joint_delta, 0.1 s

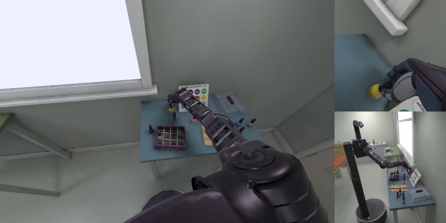R joints 31 32 -25 63 32 -48 13, 585 -307 71, -1 1 -100, 100 -8 -1, 13, tips 13 27 104, 20 52 105, 5 53 105, -9 34 55, -18 33 50. Torso joints 806. Base. Camera 117 -37 718, 54 -27 -80, -46 -89 0

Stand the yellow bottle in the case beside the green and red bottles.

R500500500500500500500487t501510497i499495499m500495498r500500497l500500498
